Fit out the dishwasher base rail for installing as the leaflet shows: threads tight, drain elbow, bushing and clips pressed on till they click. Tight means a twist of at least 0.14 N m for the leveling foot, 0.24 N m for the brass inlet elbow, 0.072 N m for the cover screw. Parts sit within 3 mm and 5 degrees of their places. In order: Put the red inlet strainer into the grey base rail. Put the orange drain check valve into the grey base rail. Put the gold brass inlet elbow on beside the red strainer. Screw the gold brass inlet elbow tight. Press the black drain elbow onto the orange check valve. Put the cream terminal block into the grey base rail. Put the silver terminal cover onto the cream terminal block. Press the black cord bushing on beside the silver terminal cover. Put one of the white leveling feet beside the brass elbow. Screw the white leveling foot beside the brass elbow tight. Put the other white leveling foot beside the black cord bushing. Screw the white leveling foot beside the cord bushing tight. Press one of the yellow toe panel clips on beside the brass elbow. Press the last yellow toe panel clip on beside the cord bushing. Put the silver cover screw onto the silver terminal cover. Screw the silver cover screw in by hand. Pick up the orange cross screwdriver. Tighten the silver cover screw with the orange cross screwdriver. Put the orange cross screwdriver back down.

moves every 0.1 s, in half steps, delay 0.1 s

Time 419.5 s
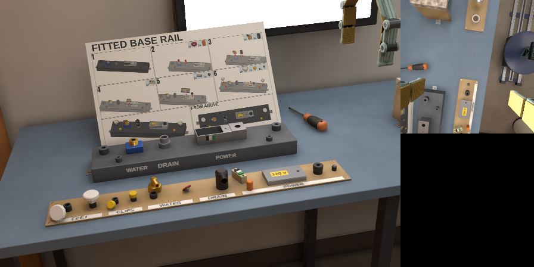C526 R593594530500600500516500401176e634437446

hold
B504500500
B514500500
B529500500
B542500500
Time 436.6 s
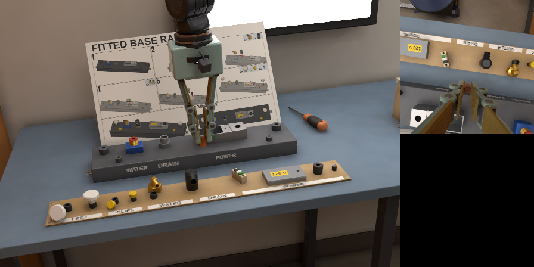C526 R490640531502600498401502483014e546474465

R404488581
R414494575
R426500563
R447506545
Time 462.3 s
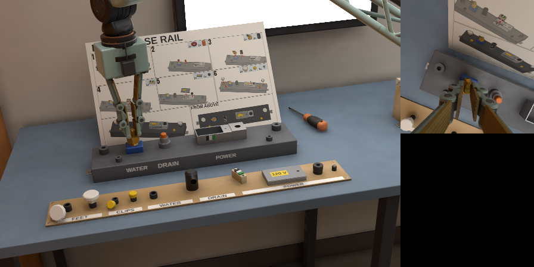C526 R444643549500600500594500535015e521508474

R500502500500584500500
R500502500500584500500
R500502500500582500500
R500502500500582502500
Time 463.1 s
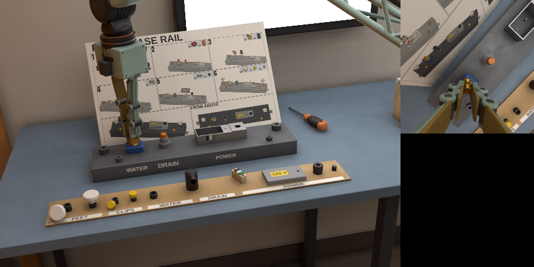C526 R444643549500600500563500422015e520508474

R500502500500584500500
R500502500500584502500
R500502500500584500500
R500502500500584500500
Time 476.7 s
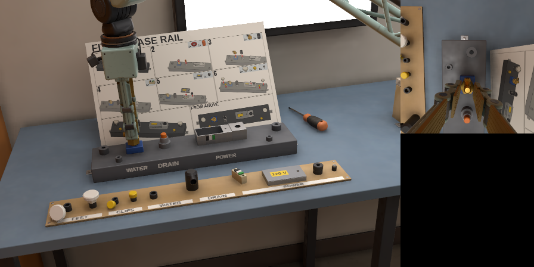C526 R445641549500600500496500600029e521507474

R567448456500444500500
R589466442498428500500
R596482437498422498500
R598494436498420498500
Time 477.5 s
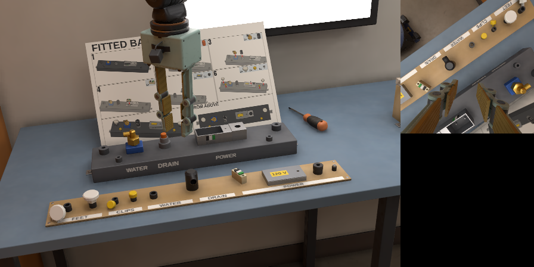C526 R480632526498600502413497548046e542472460

R596518437497422495500
R588538444497428495500
R567560458497444495500
R543570473497464495500
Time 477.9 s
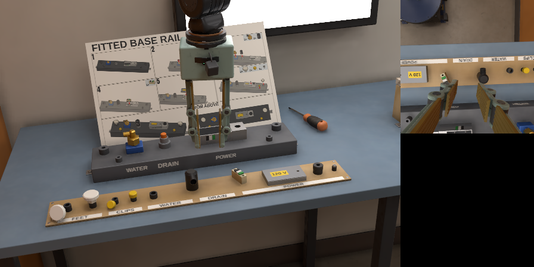C526 R499637513497600502400498495046e551462455

R521562486497482495500
R510538494497494495500
R502518498
hold
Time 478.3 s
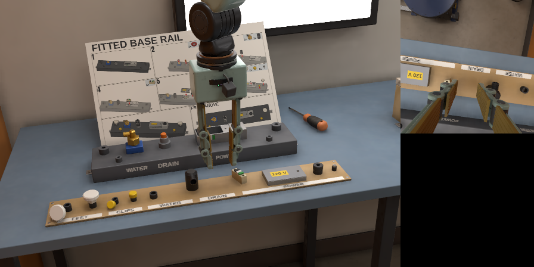C526 R503648511499600500401499483046e549466459

hold
hold
R498478502
R500454502
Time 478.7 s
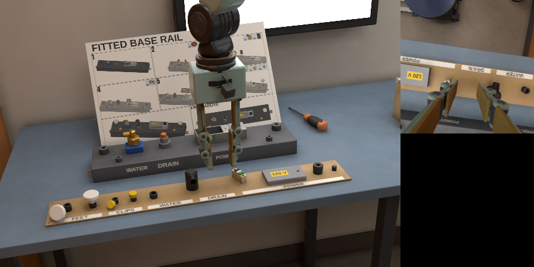C526 R503648511500600500401500483046e548467460

R500426502
R499414504500502500524
R497402512500504500500
R497402522498508500500
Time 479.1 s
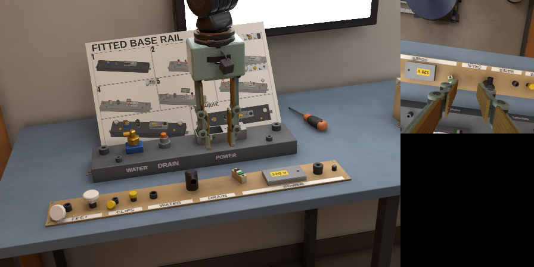C526 R503632511499600500401499484046e553460454

R495424542498514498500
R492454554498518498500
R491488547498516500500
R495510532500510500500
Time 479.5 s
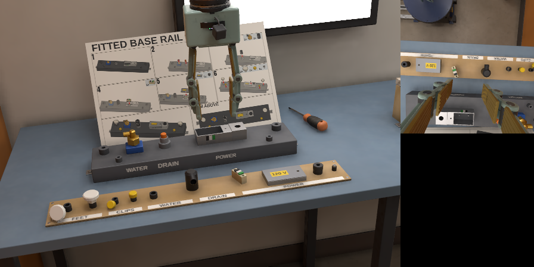C526 R502618520500600500400500494070e559455451

R497514514
R499506506502502500500
hold
hold
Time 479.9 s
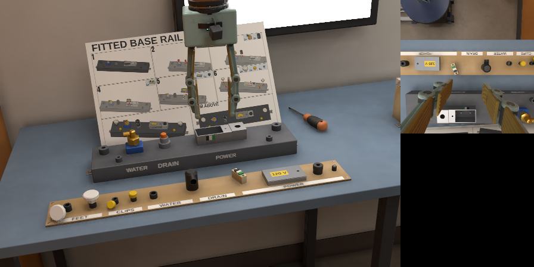C526 R501619523500600500400500498070e558458454

R482506488500496500476
R461512475500490500500
R437526461500484498500
R428542453500480498500
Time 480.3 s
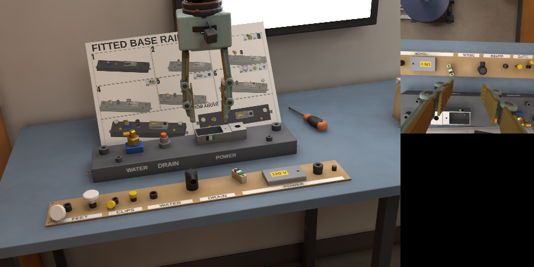C526 R496621520500600500400500493060e555458453

R439568460500484500500
R463588473502490502500
R482592488
R491584494499498504500
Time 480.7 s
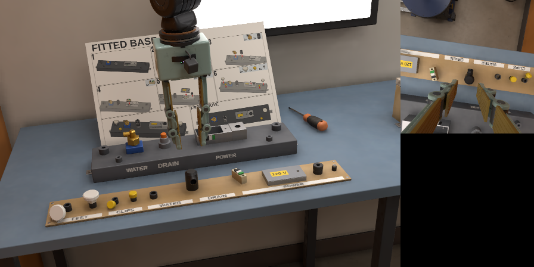C526 R485636512501600500401501483046e543466453

R496562499
R500542500
R500518498502500502500
hold
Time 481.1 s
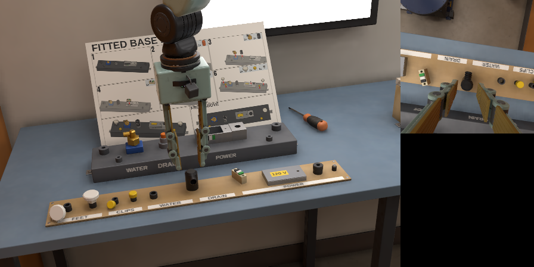C526 R484648512500600500402500482046e538473458

hold
hold
hold
hold
R502500500
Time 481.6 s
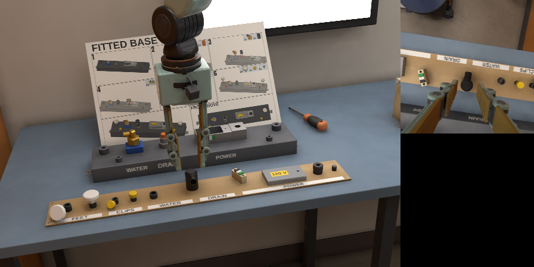C526 R484648512500600500402500482046e538473458

hold
hold
hold
R500516500
R500532500
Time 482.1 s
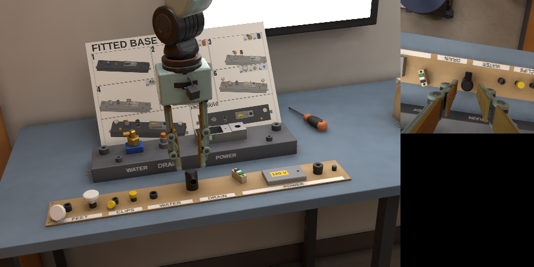C526 R484648512500600500402500482046e538473458

R500540500
R500536500
R500530500
R500526500
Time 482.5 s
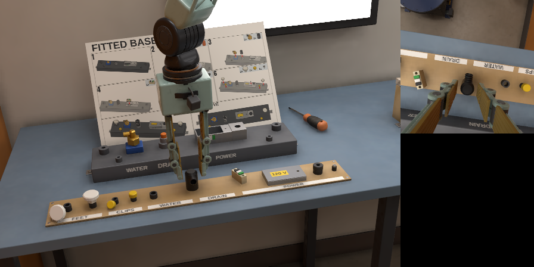C526 R484655512500600500402500482046e536478461

R500512500
hold
hold
R500500500500500500473
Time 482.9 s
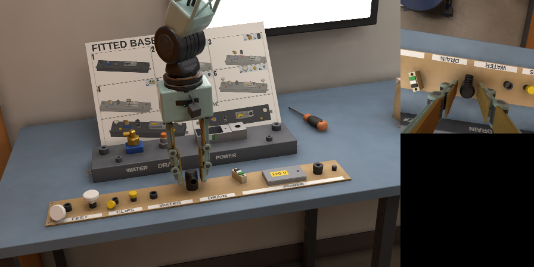C526 R484659512500600500402500482046e534480462

R500500500
hold
hold
hold
hold
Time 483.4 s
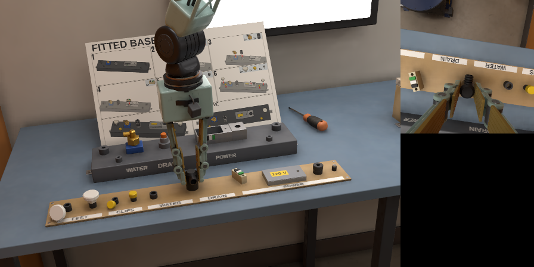C526 R484659512500600500402500482031e534480462

hold
hold
R500474500
R497446503
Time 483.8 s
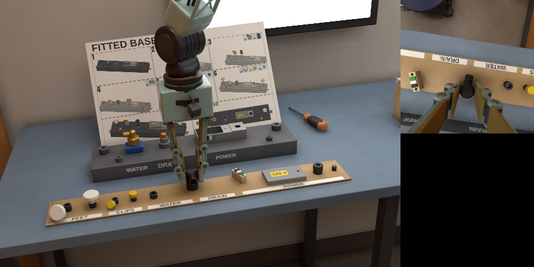C526 R484659512500600500402500482031e534480462

R492418517
R484412535
R471418563
R460434587
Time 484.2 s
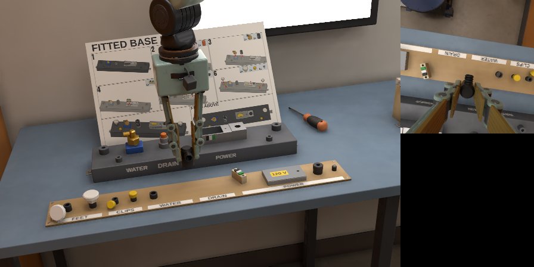C526 R482641517499600501402500482031e539472458

R449460608
R446478615500502500500
R448492611
R455500599
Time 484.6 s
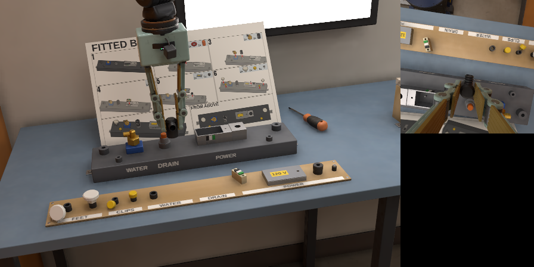C526 R471633539501600498401501483031e537481466

R467506573
R479510547
R491508521
R497504505
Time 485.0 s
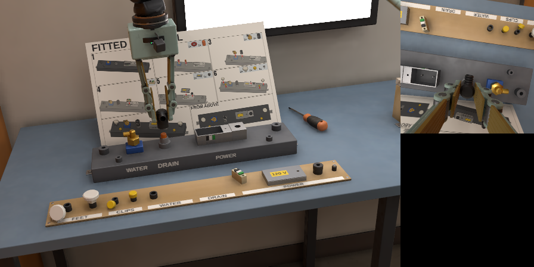C526 R465633552501600499401501483031e534493475

hold
hold
R500516500
R502530500500502500500
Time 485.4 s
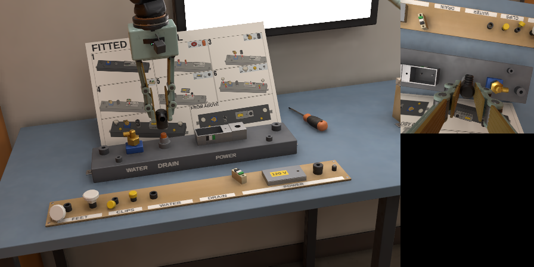C526 R465634552500600500401500483031e534493475

R500536502
R500530500
R500524500
R500526500
